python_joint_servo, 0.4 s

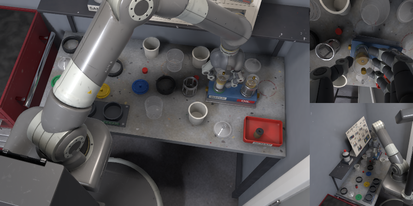R joints 26 43 -22 95 6 52 8, 495 -402 128, 0 -3 -100, 20 -98 3, 43, tips 0 -31 175, 30 24 177, 0 36 179, -30 24 177. Torso joints 857. Base. Camera -183 -330 1199, 43 12 -90, 24 -97 -1
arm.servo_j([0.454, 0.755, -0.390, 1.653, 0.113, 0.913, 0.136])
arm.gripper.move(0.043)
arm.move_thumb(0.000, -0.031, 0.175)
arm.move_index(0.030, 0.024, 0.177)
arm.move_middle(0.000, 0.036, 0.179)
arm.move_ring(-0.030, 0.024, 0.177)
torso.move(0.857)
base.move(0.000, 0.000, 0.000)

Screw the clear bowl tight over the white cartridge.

arm.servo_j([0.299, 0.834, -0.614, 1.620, 0.280, 1.019, 0.825])
arm.gripper.move(0.028)
arm.move_thumb(0.000, -0.022, 0.173)
arm.move_middle(0.000, 0.022, 0.176)
